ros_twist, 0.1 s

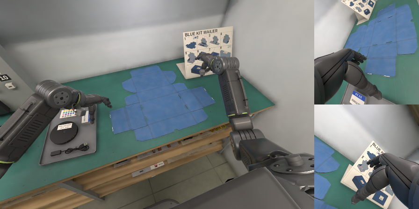R 635 -446 958, 44 -6 -90, 89 -13 44, 81, tips 13 -10 103, 18 89 104, 3 90 105, -11 90 102, -24 88 86. L 529 71 926, -9 0 -100, -64 77 6, 81, tips 13 10 103, 18 -89 104, 3 -90 105, -11 -90 102, -24 -88 86. Base. Head -20 50. Camera 126 -27 1398, 60 -22 -77, -34 -94 0

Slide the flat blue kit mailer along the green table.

right_twist: {linear: {x: 0.000, y: 0.000, z: 0.000}, angular: {x: 0.00, y: 0.00, z: 0.00}}
right_gripper: {position: 0.081}
right_thumb: {thumb_x: 0.000, thumb_y: 0.000, thumb_z: 0.000}
right_index: {index_x: 0.000, index_y: 0.000, index_z: 0.000}
right_middle: {middle_x: 0.000, middle_y: 0.000, middle_z: 0.000}
right_ring: {ring_x: 0.000, ring_y: 0.000, ring_z: 0.000}
right_little: {little_x: 0.000, little_y: 0.000, little_z: 0.000}
left_twist: {linear: {x: -0.004, y: 0.001, z: -0.001}, angular: {x: -0.05, y: 0.06, z: 0.04}}
left_gripper: {position: 0.081}
left_thumb: {thumb_x: 0.000, thumb_y: 0.000, thumb_z: 0.000}
left_index: {index_x: 0.000, index_y: 0.000, index_z: 0.000}
left_middle: {middle_x: 0.000, middle_y: 0.000, middle_z: 0.000}
left_ring: {ring_x: 0.000, ring_y: 0.000, ring_z: 0.000}
left_little: {little_x: 0.000, little_y: 0.000, little_z: 0.000}
cmd_vel: {linear: {x: 0.000, y: 0.000}, angular: {z: 0.00}}
head: {pan: 0.00, tilt: 0.00}
